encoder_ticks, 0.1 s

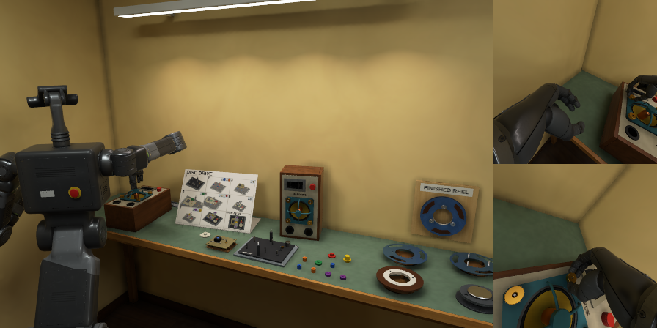R joints 95 36 -115 92 62 -40 53, 557 -129 154, 0 0 -100, 93 36 0, 14, tips 14 33 124, 24 63 125, 6 62 125, -9 40 58, -21 40 53. L joints 5 24 -10 138 25 -79 67, 404 130 221, 25 -66 -71, -94 -35 0, 29, tips 15 -25 124, 24 -68 125, 6 -69 126, -10 -40 66, -21 -39 60. Torso joints 369. Base. Camera -1505 -610 836, 96 -7 -26, -8 -100 -2
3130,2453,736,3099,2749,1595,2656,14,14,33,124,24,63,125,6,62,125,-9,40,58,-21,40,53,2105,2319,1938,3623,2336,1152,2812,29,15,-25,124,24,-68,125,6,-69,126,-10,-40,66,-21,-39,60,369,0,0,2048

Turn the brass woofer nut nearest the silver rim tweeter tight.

3116,2405,759,3119,2639,1397,2984,0,17,45,120,23,55,123,6,55,122,-9,41,57,-21,40,52,2103,2320,1939,3622,2336,1154,2811,29,15,-24,124,24,-68,125,6,-69,126,-10,-40,66,-21,-39,60,370,0,0,2048
